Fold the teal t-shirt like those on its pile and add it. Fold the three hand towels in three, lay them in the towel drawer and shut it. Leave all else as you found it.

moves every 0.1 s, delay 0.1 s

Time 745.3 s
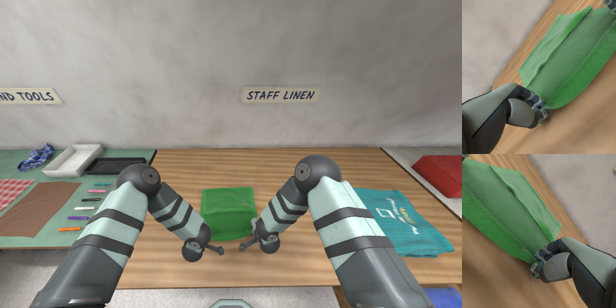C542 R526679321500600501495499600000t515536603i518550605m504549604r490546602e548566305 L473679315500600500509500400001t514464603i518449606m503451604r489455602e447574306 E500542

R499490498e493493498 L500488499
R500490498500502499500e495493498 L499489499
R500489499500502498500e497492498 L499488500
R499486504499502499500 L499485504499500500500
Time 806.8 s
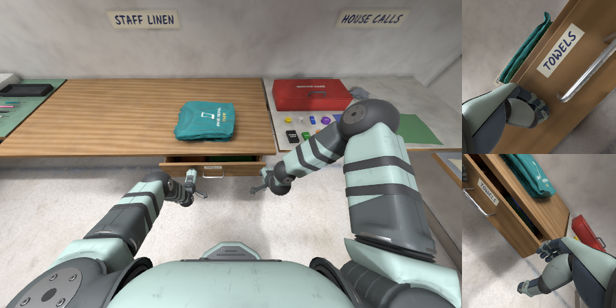C555 R538665328500600500498500600061t512502605i518576606m504576605r489576602e568554307 L450705358499580559502559420000t513466604i518458605m504463603r490458602e444611299 E500555

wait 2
L500499509
L500499512
L500499514
L500499514
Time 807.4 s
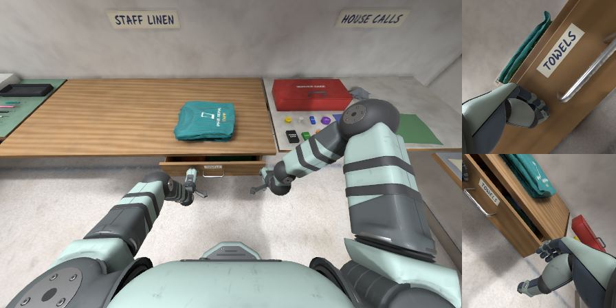C555 R538665328500600500498500600061t512502605i518576606m504576605r489576602e568554307 L450705359499580559502559420000t513466604i518458605m504463603r490458602e444612298 E500555

L500499514
L500499514
L500499514
L500499514
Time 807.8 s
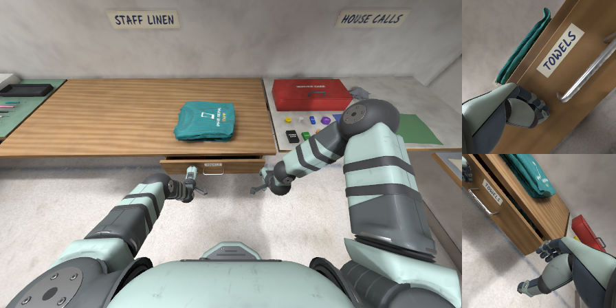C555 R538665328500600500498500600061t512502605i518576606m504576605r489576602e568554307 L450705363499580559501559420000t513466604i518458605m504463603r490458602e444613298 E500555

L500499513
L500499513
L500499512
L500499511
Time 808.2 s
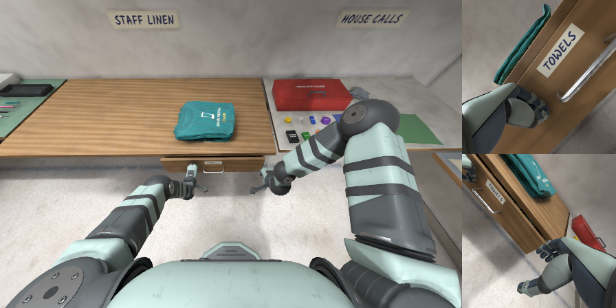C555 R538665328500600500498500600061t512502605i518576606m504576605r489576602e568554307 L450705366499580559502559420000t513466604i518458605m504463603r490458602e445614297 E500555

L500499509
L500499509
L500499509
L500499509
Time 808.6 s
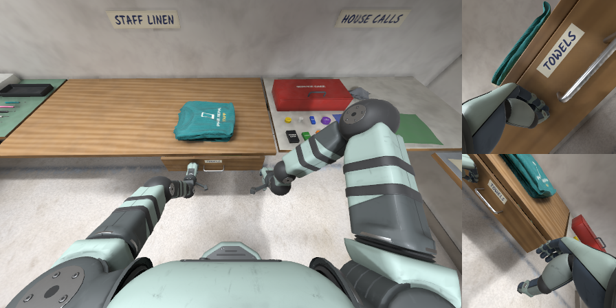C555 R538665328500600500498500600061t512502605i518576606m504576605r489576602e568554307 L450705369499580559502560420000t513466604i518458605m504463603r490458602e445615296 E500555

L500499509
L500499509
L500499509
L500499509
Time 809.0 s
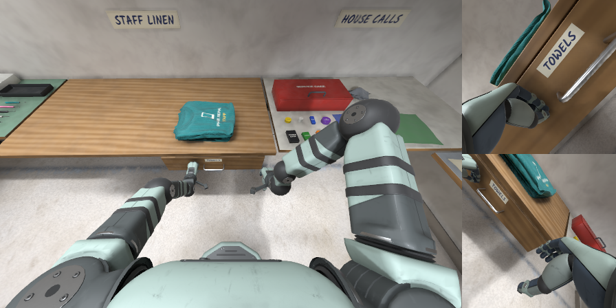C555 R538665328500600500498500600061t512502605i518576606m504576605r489576602e568554307 L450705370499580560502560420000t513466604i518458605m504463603r490458602e445617295 E500555

hold
hold
hold
L500499506
hold
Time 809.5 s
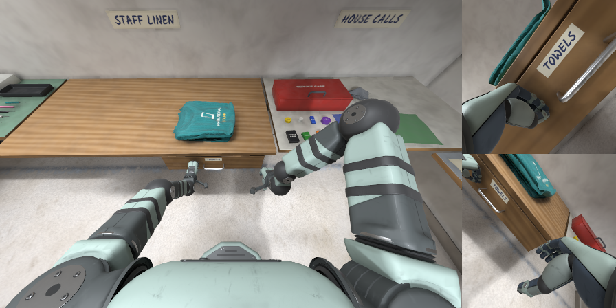C555 R538665328500600500498500600061t512502605i518576606m504576605r489576602e568554307 L450705371499580560502560420000t513466604i518458605m504463603r490458602e445617294 E500555

L500499507
L500499507
Lt500497498
hold
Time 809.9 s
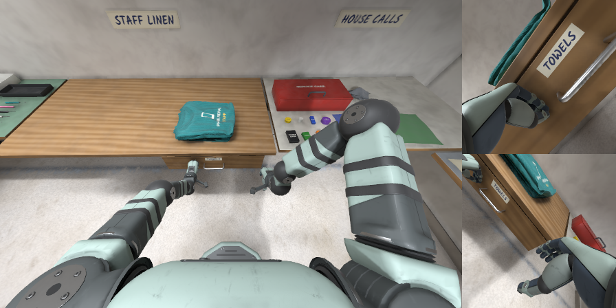C555 R538665328500600500498500600061t512502605i518576606m504576605r489576602e568554307 L449705372498580560502560420000t513466604i518458605m504463603r490458602e445618294 E500555

hold
hold
L500499506
L500499507
L500499507
